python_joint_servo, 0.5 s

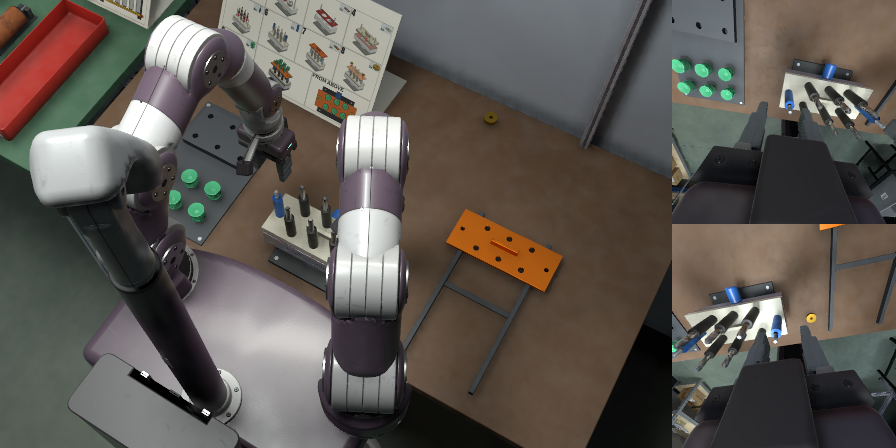R joints -28 27 32 99 1 21 26, 376 -21 210, 0 1 -100, 1 -100 -1, 46. L joints 2 16 38 106 0 20 -2, 379 200 234, 1 0 -100, 1 -100 0, 46. Torso joints 917. Base. Camera -238 -363 1573, 38 26 -89, 52 -85 -3
right.servo_j([-0.483, 0.476, 0.560, 1.734, 0.018, 0.369, 0.456])
right.gripper.move(0.046)
left.servo_j([0.036, 0.276, 0.661, 1.848, 0.008, 0.350, -0.039])
left.gripper.move(0.046)
torso.move(0.917)
base.move(0.000, 0.000, 0.000)

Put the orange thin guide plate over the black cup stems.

right.servo_j([-0.216, 0.706, 0.540, 1.525, 0.009, 0.372, 0.199])
left.servo_j([0.192, 0.512, 0.457, 1.483, 0.001, 0.692, -0.188])
